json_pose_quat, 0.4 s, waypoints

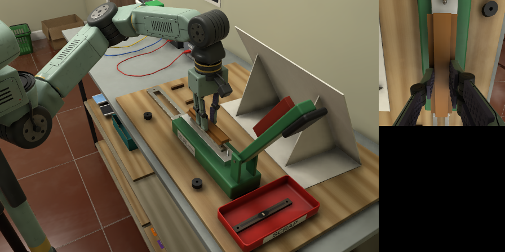R 545 -339 125, 0 1 -100, -92 40 0, 22. Camera -28 -731 638, 62 49 -61, 60 -80 -3
{"arm": {"position": [0.545, -0.339, 0.125], "rotation": [0.003, -0.549, 0.836, 0.001], "gripper": 0.022}}

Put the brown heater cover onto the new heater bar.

{"arm": {"position": [0.541, -0.341, 0.110], "rotation": [0.001, -0.549, 0.836, -0.001], "gripper": 0.018}}
